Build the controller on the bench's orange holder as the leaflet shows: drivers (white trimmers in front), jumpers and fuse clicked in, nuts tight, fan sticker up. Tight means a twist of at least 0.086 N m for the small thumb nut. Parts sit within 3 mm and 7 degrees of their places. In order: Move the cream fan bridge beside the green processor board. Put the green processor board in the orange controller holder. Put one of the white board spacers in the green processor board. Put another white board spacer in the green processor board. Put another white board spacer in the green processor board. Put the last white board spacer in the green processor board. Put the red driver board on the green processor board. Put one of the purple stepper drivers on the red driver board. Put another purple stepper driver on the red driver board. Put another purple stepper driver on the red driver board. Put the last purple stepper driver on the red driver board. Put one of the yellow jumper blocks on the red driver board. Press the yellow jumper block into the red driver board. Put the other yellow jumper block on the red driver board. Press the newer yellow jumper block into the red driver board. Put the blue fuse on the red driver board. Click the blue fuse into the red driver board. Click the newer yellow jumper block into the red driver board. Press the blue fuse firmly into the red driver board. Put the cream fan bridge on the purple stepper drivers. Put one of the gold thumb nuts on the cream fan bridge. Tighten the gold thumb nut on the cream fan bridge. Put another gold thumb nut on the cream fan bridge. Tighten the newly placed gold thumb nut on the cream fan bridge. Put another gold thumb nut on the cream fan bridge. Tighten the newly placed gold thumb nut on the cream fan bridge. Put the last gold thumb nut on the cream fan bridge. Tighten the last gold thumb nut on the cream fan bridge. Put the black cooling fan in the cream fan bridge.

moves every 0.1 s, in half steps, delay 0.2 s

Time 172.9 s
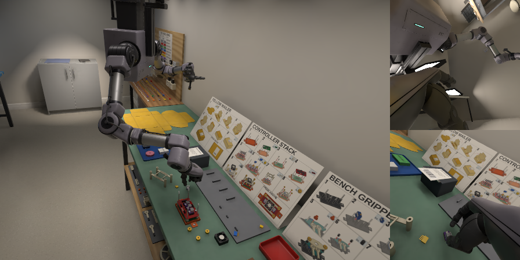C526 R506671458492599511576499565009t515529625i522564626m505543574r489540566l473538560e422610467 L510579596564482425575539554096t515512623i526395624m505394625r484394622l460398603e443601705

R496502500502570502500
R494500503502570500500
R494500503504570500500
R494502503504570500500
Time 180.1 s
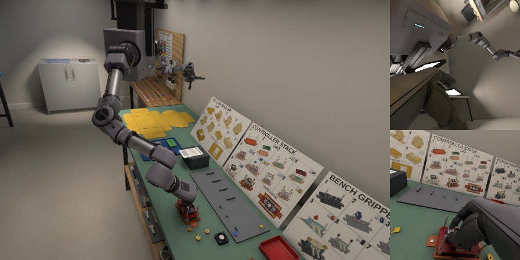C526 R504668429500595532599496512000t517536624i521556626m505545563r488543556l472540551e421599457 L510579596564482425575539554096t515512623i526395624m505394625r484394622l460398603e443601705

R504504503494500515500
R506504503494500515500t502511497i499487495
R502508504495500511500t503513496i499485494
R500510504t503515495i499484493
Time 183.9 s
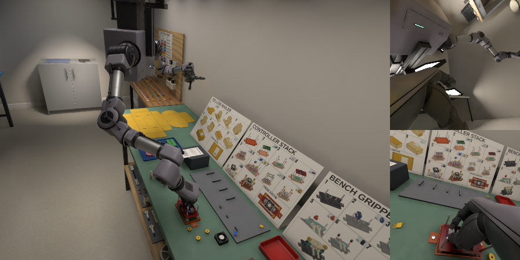C526 R504670430489595527599508514000t513536624i521555626m505545563r488543556l472540551e425602460 L510579596564482425575539554096t515512623i526395624m505394625r484394622l460398603e443601705

hold
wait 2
R497512504
R498506502
R500502498
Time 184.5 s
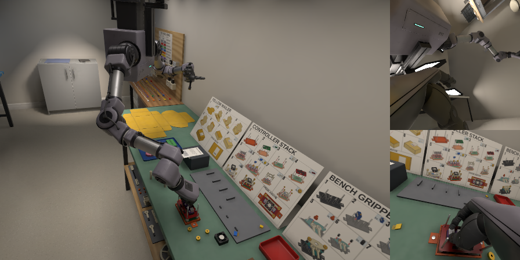C526 R504670430489596527599508512000t512536624i521555626m505545563r488543556l472540551e424602460 L510579596564482425575539554096t515512623i526395624m505394625r484394622l460398603e443601705

R501496496
R502492498
hold
hold
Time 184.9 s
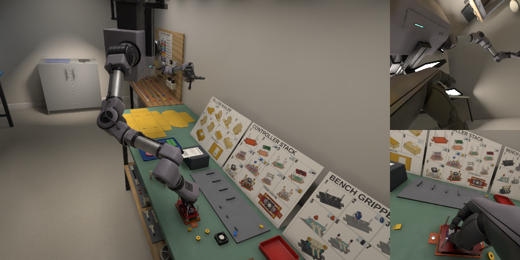C526 R504670430489595528599508512000t512536624i521555626m505545563r488543556l472540551e425602459 L510579596564482425575539554096t515512623i526395624m505394625r484394622l460398603e443601705

hold
R500502500
R500506500t505522492i498478489
Rt501508498i499492497
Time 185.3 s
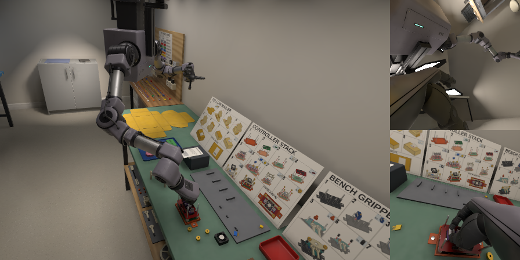C526 R505669430489595528599508512000t512536624i521555626m505545563r488543556l472540551e424601459 L510579596564482425575539554096t515512623i526395624m505394625r484394622l460398603e443601705

Rt500499500i500501500
hold
Rt500499500
Ri500500499
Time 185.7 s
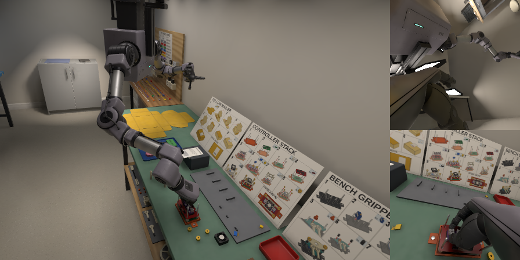C526 R504670430489595528599508512002t512534624i521557626m505545563r488543556l472540551e425602460 L510579596564482425575539554096t515512623i526395624m505394625r484394622l460398603e443601705

Rt500498499i500502499
Rt501495499i501506499m500499503r500499503l500499502
Rt502495500m500499507r500499505l501498505
Rt502498500i500503500m500498507r500499505l501498506
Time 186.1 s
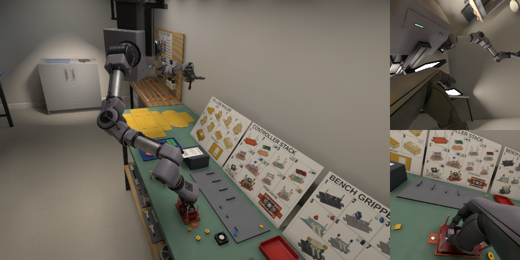C526 R505670430489595528599508512004t512533624i521558625m505545563r488543556l472540551e425602459 L510579596564482425575539554096t515512623i526395624m505394625r484394622l460398603e443601705

R500502500t502501501m500500506r500499506l500499505
Rm500500505r500499505l500500504
Ri500499500r500499504
hold
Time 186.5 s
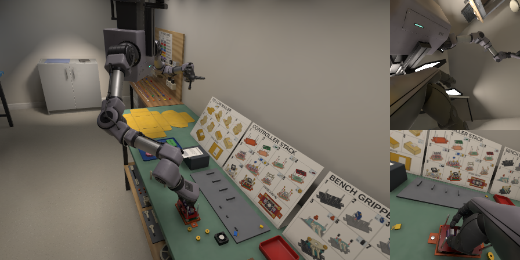C526 R504670430489595528599508512008t514530624i522563625m505543571r489541563l473538557e425602460 L510579596564482425575539554096t515512623i526395624m505394625r484394622l460398603e443601705

Rr500499501
R500498500500500498500i500501500
R498496500499494492500
R496496500497488488500
R494496503496484486500
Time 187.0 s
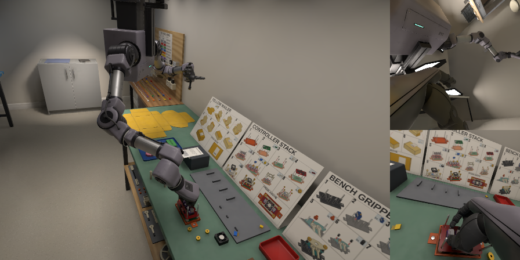C526 R505670430490596528599507512007t515531625i522562625m505543574r489540566l473538559e424602459 L510579596564482425575539554096t515512623i526395624m505394625r484394622l460398603e443601705

R494494503496484486500
hold
R500498500500498496500
hold
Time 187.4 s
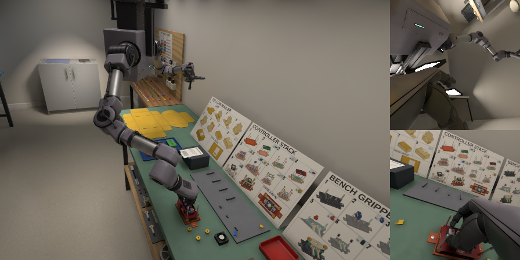C526 R504669430496597524597498523008t515530625i522563625m505543574r489540566l473538559e422600458 L510579596564482425575539554096t515512623i526395624m505394625r484394622l460398603e443601705

Rt500505499i500497500
Rt500506499i500496500
Rt500506500i500496500
Ri500496500
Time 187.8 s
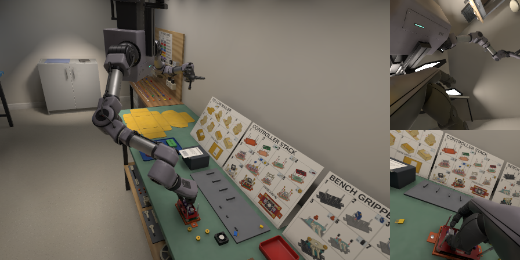C526 R504669430498597524597497524007t515531625i522562625m505543574r489540566l473538559e421600458 L510579596564482425575539554096t515512623i526395624m505394625r484394622l460398603e443601705

Rt500503500i500496500
Rt500499500i500495500
Rt501504499i500496499
Rt501508497i500494497m500500498r500501498l500500499
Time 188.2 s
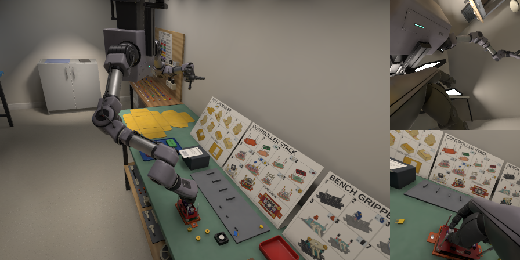C526 R504668430498597524597497524000t515536625i521558626m505543574r489540566l473538559e421600458 L510579596564482425575539554096t515512623i526395624m505394625r484394622l460398603e443601705

Rt501511497i500494497l500500498
Rt501509498i500494498m500500497r500500497
Rr500500498l500500498
Rt500506498i499494498m500500498r500500498l500500498
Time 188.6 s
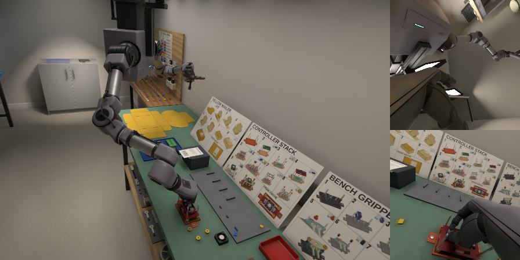C526 R504668430498597524597497524000t515540623i521554624m505543572r489541564l473538558e421600458 L510579596564482425575539554096t515512623i526395624m505394625r484394622l460398603e443601705

Rt501507497i500493497m500500498r500501498
Rt501508497i500492497m500500498r500501498l500501498
hold
Rt501508497i499490496m500501498r500500498l500501498
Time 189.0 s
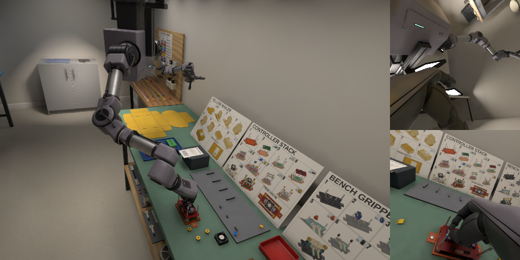C526 R504668430498597524597497524000t516543623i521554624m505543569r489541561l473538556e421599457 L510579596564482425575539554096t515512623i526395624m505394625r484394622l460398603e443601705

R500504500501508506500t501509497m500501498r500500498
R498504500502522514500t501510496i499488495m500501498
R498506500501522512500t501512495i499488494m500500498r500501499l500500499
R496508500501512506500t502513495i499487494m500500498r500501499
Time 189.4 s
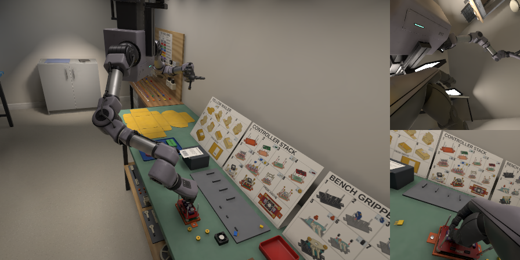C526 R504668430496597525598500519000t515543623i521553625m505544567r488541559l473539554e421600458 L510579596564482425575539554096t515512623i526395624m505394625r484394622l460398603e443601705

R496510500t503514494i499486493m500500498r500501498l500501498
Rt503515494i499484493m500501498
hold
hold
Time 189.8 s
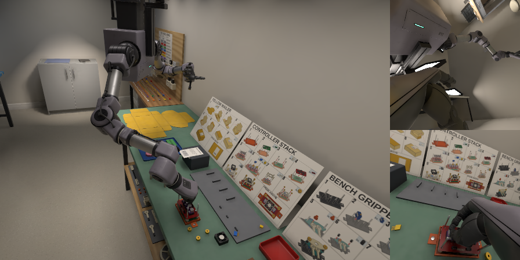C526 R504668430494596526599503511000t514543623i521553624m505544565r488542557l472540552e419600458 L510579596564482425575539554096t515512623i526395624m505394625r484394622l460398603e443601705

hold
R498504500
R500498500i499485492m500500499r500500499
R500498498500500500500t502508496i499491495m500499502r500499501l500499501
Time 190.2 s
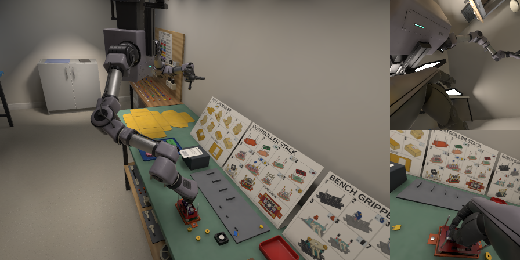C526 R504668430494596526599503511000t514543623i521553625m505545564r488543557l472540551e419600458 L510579596564482425575539554096t515512623i526395624m505394625r484394622l460398603e443601705

Rt501496500i500502499m500499506r500499505l501498505
Rt501487501i501510501m500497509r500498509l501498507
Rt501486502i501511502m500499508r500498508l500500505
Rm500500505r500499505l500500504
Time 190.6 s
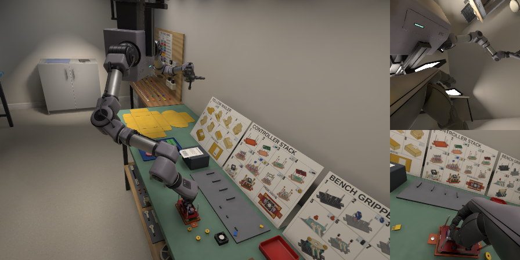C526 R504668430494596526599503511000t515542622i521554624m505544567r488541559l473538554e419600458 L510579596564482425575539554096t515512623i526395624m505394625r484394622l460398603e443601705

Rt500496501i500503501
hold
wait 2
R500490502
R500480502
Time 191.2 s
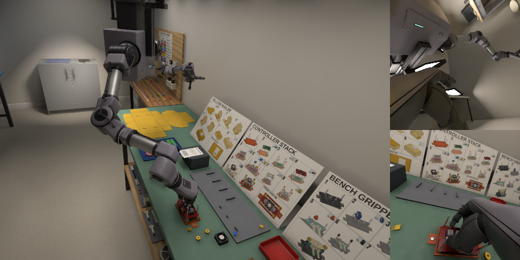C526 R504668429494596526599503511009t515529625i522564626m505543574r489540566l473538560e419600458 L510579596564482425575539554096t515512623i526395624m505394625r484394622l460398603e443601705

R500466498
R500458498
R500464500
R500474502
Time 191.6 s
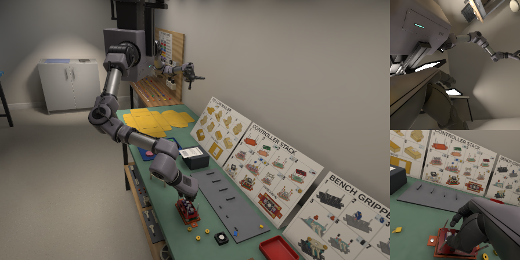C526 R504664430494596526599503511009t515529625i522564626m505543574r489540566l473538560e417597456 L510579596564482425575539554096t515512623i526395624m505394625r484394622l460398603e443601705

hold
R500496500
hold
hold
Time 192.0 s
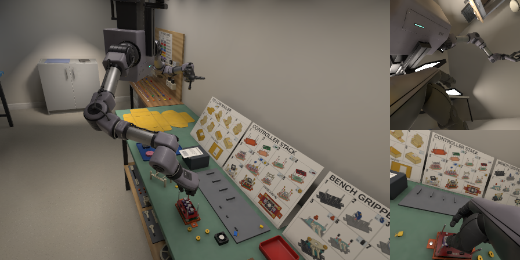C526 R504658430494596525599503511009t515529625i522564626m505543574r489540566l473538560e415593453 L510579596564482425575539554096t515512623i526395624m505394625r484394622l460398603e443601705

hold
Rt500496501i501506501
Rt500483502i502519502
Rt500469501i503532501
Rt500465498i503533498
Rt500474496i502522496
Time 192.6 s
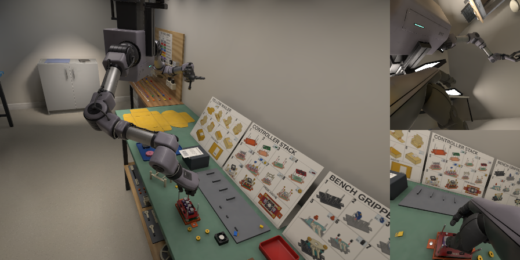C526 R504658430494596526599503511018t515524626i523571627m505543574r489540566l473538560e415593453 L510579596564482425575539554096t515512623i526395624m505394625r484394622l460398603e443601705

hold
hold
hold
hold
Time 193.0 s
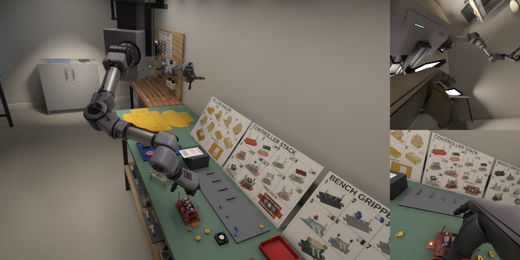C526 R504658430494596526599503511068t515490624i525601626m505543574r489540566l473538560e415593453 L510579596564482425575539554096t515512623i526395624m505394625r484394622l460398603e443601705

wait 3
R499500504500498500500t500506501i500499500
R495500511500496500500t500509501i500496500
R493500521498492498500t500512501i499494500
R488500532498486498500t500511499i500494499
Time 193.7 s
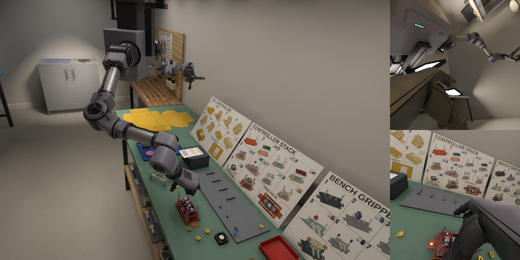C526 R504658430494596526599503512065t515491624i525599626m505543574r489540566l473538560e415593453 L510579596564482425575539554096t515512623i526395624m505394625r484394622l460398603e443601705

R484500546498482498500t500511494
R483500557496478497500t500511489i499495497
R478500565496476497500t500510486i499493493
R476504567498474496500t500510489i499491489
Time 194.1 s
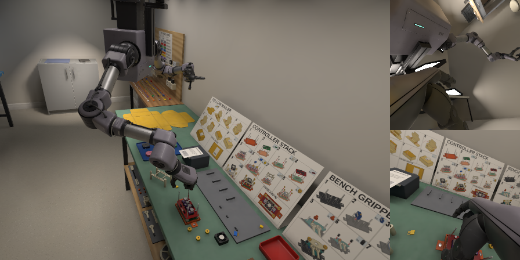C526 R501658438492597523597502523046t515506621i525591626m505543574r489540566l473538560e411591452 L510579596564482425575539554096t515512623i526395624m505394625r484394622l460398603e443601705

R478510563498476496500t500510494i499491486
R483516555498480496500t500511498i499491490
R487526542498484496500i499490495
R490534531500488498500t500504500i499490499
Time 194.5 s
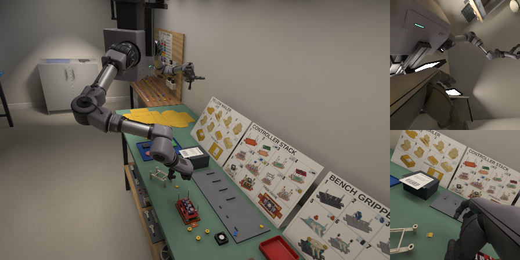C526 R496659452492598518592501540027t515519608i524579612m505543574r489540566l473538560e405587451 L510579596564482425575539554096t515512623i526395624m505394625r484394622l460398603e443601705

R492542519500492500500i499489500
R497548510500496500500i499495500
R500548504i500496500
R500544502t500501500
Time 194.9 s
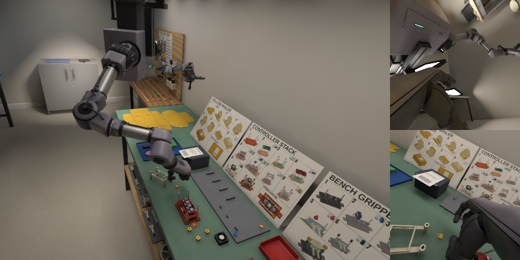C526 R494667458491598516588500547015t515525608i523566610m505543574r489540566l473538560e403594455 L510579596564482425575539554096t515512623i526395624m505394625r484394622l460398603e443601705

R500538500t500502500
R500528500
R500518498t500502499i500496498r500500499l500500499
R500512500t500501500i500499500r500500501l500499500
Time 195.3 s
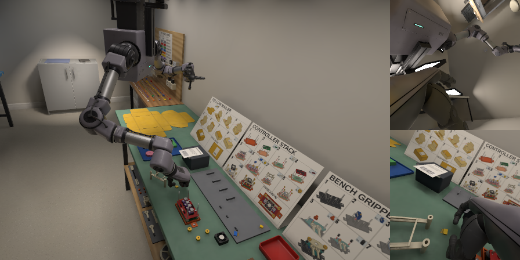C526 R494676458492598517588499548012t515526608i522564610m505543574r489540566l473538560e406603462 L510579596564482425575539554096t515512623i526395624m505394625r484394622l460398603e443601705

Rt500501500i500499500r500500501
R500502500t500501501i500502501r500500501
Rt500501500
Rt500501500
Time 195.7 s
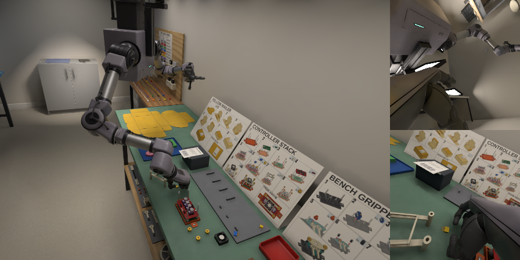C526 R494678458491598516588500548010t516528609i522563610m505543574r489540567l473537560e406606463 L510579596564482425575539554096t515512623i526395624m505394625r484394622l460398603e443601705

R500500502
R497510508500502500500
R496520515
R496520515500502500500
R497516510t500502500i500498500
R497512506t500505500i500495500
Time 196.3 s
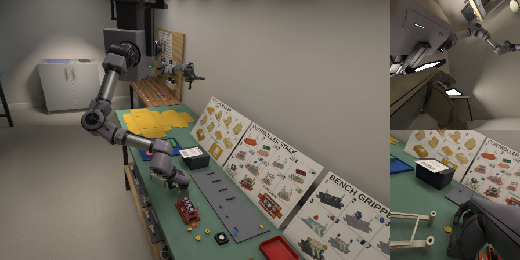C526 R494681460492598517588500547010t516529608i522563610m505543574r489540567l473537560e406607465 L510579596564482425575539554096t515512623i526395624m505394625r484394622l460398603e443601705

R498508502
Rt500504500i500495500
Ri500495500
R500500500t500502500i500495500
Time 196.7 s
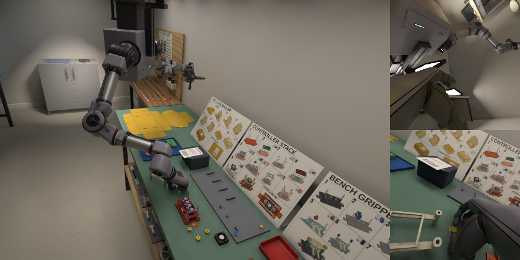C526 R493683461492598517589500546004t516533608i522559610m505543574r489540567l473537560e406609467 L510579596564482425575539554096t515512623i526395624m505394625r484394622l460398603e443601705

Rt500499499i500499499r500500499
Rt501502498i500498498m500500499r500500498l500501498
R500498500t501503498i500497498m500500497r500500497l500500497
R500494500t501505498i500496498r500500497
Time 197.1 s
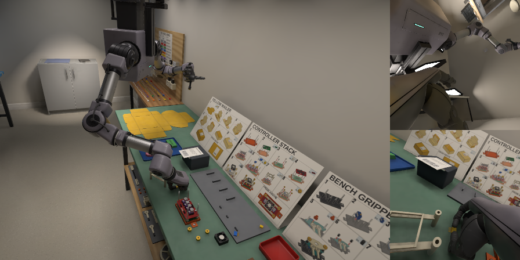C526 R493683461492598517589500546001t515534609i522556610m505543574r489540567l473537560e406609467 L510579596564482425575539554096t515512623i526395624m505394625r484394622l460398603e443601705

R500488500t500504499m500500497r500500497l500500498
R500482500498498498500m500500497r500500497l500500498
R507468505496492497500m500500497r500500497l500500498
R514456512491486491500m500500497r500500497l500500498
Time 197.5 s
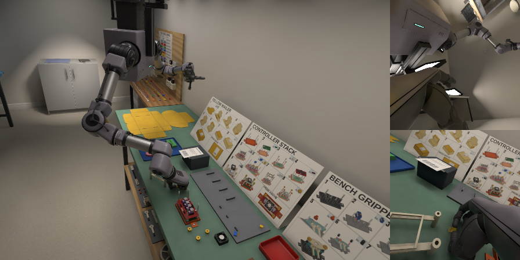C526 R493682461492598517589500546001t516534608i522556609m505543571r489540563l473537557e405608466 L510579596564482425575539554096t515512623i526395624m505394625r484394622l460398603e443601705

R527464521486474484500m500500497r500501497l500501498
R534482530481464478500
R543494537478456470500m500501498l500501499
R545498539479450464500m500501498r500501499l500501499
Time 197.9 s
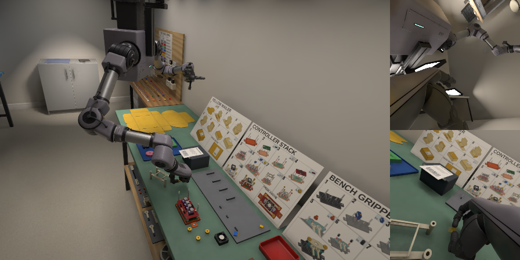C526 R495675463496599510585498553001t516534608i522556609m505544568r489540560l473537555e404605464 L510579596564482425575539554096t515512623i526395624m505394625r484394622l460398603e443601705

R545502539481448460500
R547502535485450460500
R547502535491448459500
R547502535495448458500
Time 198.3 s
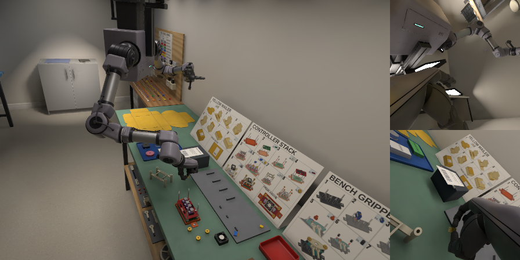C526 R507674471522598497556490582001t516534608i522556609m505545565r488542558l473539553e408613470 L510579596564482425575539554096t515512623i526395624m505394625r484394622l460398603e443601705

R546504533497448456500
R546504529501450458500
R546504529505450459500
R545504525508454463500
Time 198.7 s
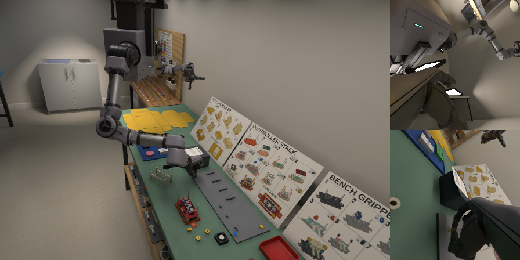C526 R518674479551586506517483597001t516534608i522556609m505545564r488542557l473539553e418617475 L510579596564482425575539554096t515512623i526395624m505394625r484394622l460398603e443601705

R537504522508464471500
R526504515508474481500
R513508508505484489500
R506510503
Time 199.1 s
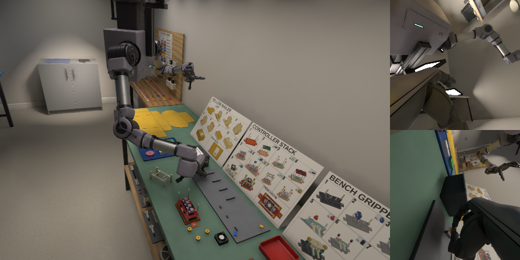C526 R528674485567568530479479596001t516534608i522556609m505545564r488542557l473539553e435618479 L510579596564482425575539554096t515512623i526395624m505394625r484394622l460398603e443601705

R500508500
hold
R500500500500500500500
hold
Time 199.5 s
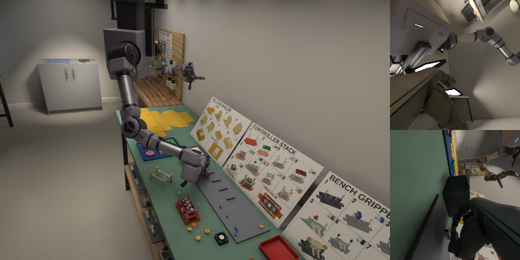C526 R530676487568564536471478593001t516534608i522556609m505545564r488542557l473539553e441618481 L510579596564482425575539554096t515512623i526395624m505394625r484394622l460398603e443601705

R498502500500500498500
R496506499501502490500
R494512499500506482500
R494512501500504486500
R496508500t500503499i500497499
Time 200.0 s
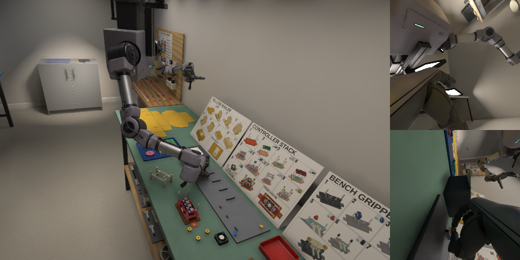C526 R530676487570562536471479593001t516534608i522556609m505545564r488542557l473539553e440618481 L510579596564482425575539554096t515512623i526395624m505394625r484394622l460398603e443601705

Rt500501500i500499500
Rt500499500i500501500
hold
Rt500498500i500502500
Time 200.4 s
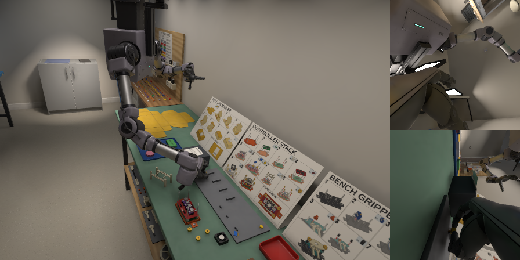C526 R529678486574557535471480594001t515534608i522556610m505545564r488542557l473539553e438618481 L510579596564482425575539554096t515512623i526395624m505394625r484394622l460398603e443601705

Rt500496500i500505500m500499504r500499503l500499503
Rt500495500i501507500m500500506r500499505l500499504
Rt500497500m500500506r500498506l500499505
Rm500500506r500499505l500499504
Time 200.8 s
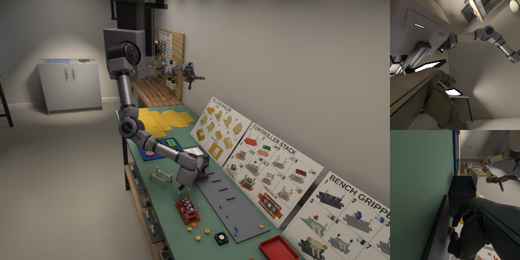C526 R529678486574557535471480594004t515532608i522558610m505544565r488542558l473539553e438618481 L510579596564482425575539554096t515512623i526395624m505394625r484394622l460398603e443601705

Rr500500504
Rr500500502
Rm500500501r500500501
hold
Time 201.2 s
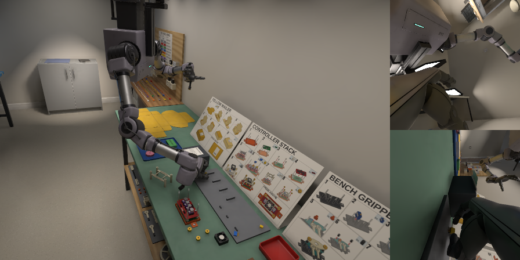C526 R529678486574557535471480594010t515529608i522564610m505544573r489540565l473537559e438618481 L510579596564482425575539554096t515512623i526395624m505394625r484394622l460398603e443601705

hold
R500490500
R500478500
R500458500
R500440500
